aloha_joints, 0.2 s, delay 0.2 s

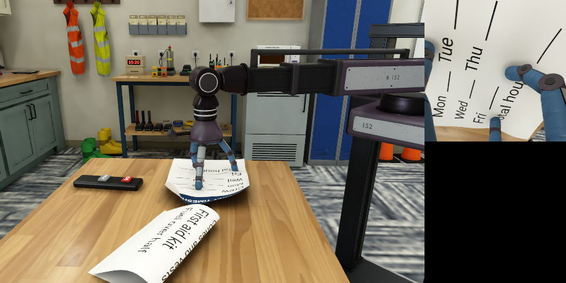R joints 27 103 102 0 -91 118, 619 -296 915, -2 1 -100, -82 -57 1, 111, tips 0 -85 146, 20 11 146, -71 41 146. Torso joints 681. Camera 1148 289 1260, -65 -69 -31, -73 68 1
[0.478, 0.103, 0.102, -0.001, -1.588, 2.057, 0.78, 0.000, -0.085, 0.146, 0.020, 0.011, 0.146, -0.071, 0.041, 0.146, 0.681]

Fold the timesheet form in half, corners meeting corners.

[0.478, 0.104, 0.103, -0.001, -1.589, 2.058, 0.77, 0.000, -0.084, 0.146, 0.020, 0.012, 0.147, -0.072, 0.041, 0.146, 0.681]
